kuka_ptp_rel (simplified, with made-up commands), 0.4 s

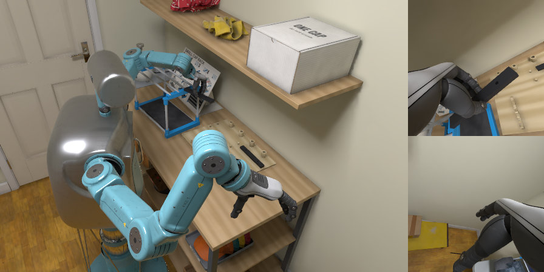R joints 114 62 -40 75 63 -115 8, 438 -514 554, 9 -1 -100, 98 -17 9, 96, tips 15 -12 123, 21 106 124, 4 106 125. L joints 116 78 -95 122 65 -96 81, 438 416 309, 0 0 -100, -74 -67 0, 19, tips 15 -31 124, 21 -64 126, 4 -64 125. Torso joints 357. Base. Camera 223 -934 1122, 14 77 -62, 99 -15 4

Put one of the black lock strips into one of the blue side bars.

L: PTP_REL {A1 -0.37, A2 9.81, A3 2.94, A4 -3.94, A5 -3.10, A6 -3.29, A7 -4.17}
L: GRIP(3.6)
L: SET_thumb({thumb_x -0.9, thumb_y 0.1, thumb_z 1.3})
